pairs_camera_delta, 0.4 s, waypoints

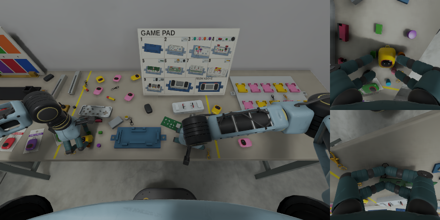R 98 121 572, 8 30 95, -96 -23 16, 0, tips 18 -6 108, 19 7 108, -19 6 109, -19 -6 109. L -326 116 562, 0 56 83, 28 79 -54, 42, tips 19 28 112, 19 -30 114, -19 -27 111, -19 29 113. Base. Head 0 56. Camera 1320, 0 -56 -83

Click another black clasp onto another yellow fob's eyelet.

R: position x=-1 y=+1 z=+0 rotation rx=+0.2 ry=+0.2 rz=-0.1 grip=+1 thumb thumb_x=+0 thumb_y=+1 thumb_z=+0 index index_x=+0 index_y=-3 index_z=-1 middle middle_x=+0 middle_y=-4 middle_z=-2 ring ring_x=+0 ring_y=+3 ring_z=-2 | L: position x=-2 y=-4 z=-22 rotation rx=+0.8 ry=+0.1 rz=+0.5 grip=+1 thumb thumb_x=+0 thumb_y=+12 thumb_z=+2 index index_x=+0 index_y=+4 index_z=-4 middle middle_x=+0 middle_y=+0 middle_z=+0 ring ring_x=+0 ring_y=+0 ring_z=-1 | base forward=+0 left=+0 turn_left=+0.0 | head pan=-0.1 tilt=-0.1
